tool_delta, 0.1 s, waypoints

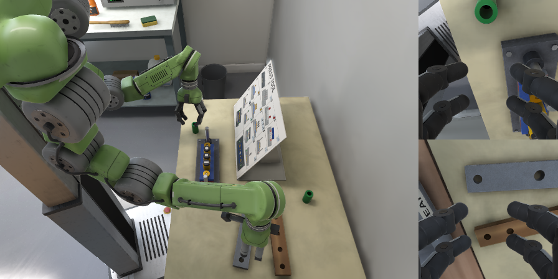R 84 778 265, 0 100 0, 27 0 96, 37, tips 18 -27 147, 18 26 147, -18 26 147, -18 -26 146. L -117 798 764, -6 97 -25, 98 0 -22, 39, tips 19 28 147, 18 -27 146, -18 -27 146, -18 28 147. Base. Camera 927, -4 77 64, 100 5 0

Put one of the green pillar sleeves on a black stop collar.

R500500501500500500499t500500500i500500500m500500500r500500500 L542497527502499507499t500500500i500500500m500500500r500499500 B500500500
